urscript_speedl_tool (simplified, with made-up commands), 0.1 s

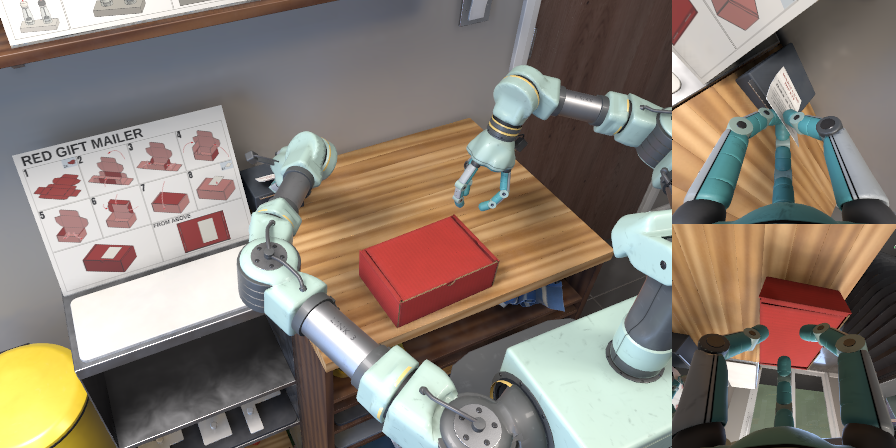R 265 817 926, -27 95 -14, 14 -10 -98, 42, tips 0 -29 147, 25 15 147, -25 15 147. L -124 845 1034, -31 71 64, -31 -71 63, 0, tips 0 7 146, 6 -4 146, -5 -4 145. Base. Camera 981, -1 69 72, 100 1 0

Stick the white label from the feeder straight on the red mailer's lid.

right: speedl(in_tool([-0.004, 0.004, -0.001, 0.00, 0.00, 0.00]), a=5)
right: rq_move(180)
right: set_thumb([0.000, 0.000, 0.000])
right: set_index([0.000, 0.000, 0.000])
right: set_middle([0.000, 0.000, 0.000])
left: speedl(in_tool([-0.051, -0.023, -0.079, 0.00, 0.00, 0.00]), a=5)
left: rq_move(240)
left: set_thumb([0.000, 0.000, 0.000])
left: set_index([0.000, 0.000, 0.000])
left: set_middle([0.000, 0.000, 0.000])
set_base([0.000, 0.000, 0.00])
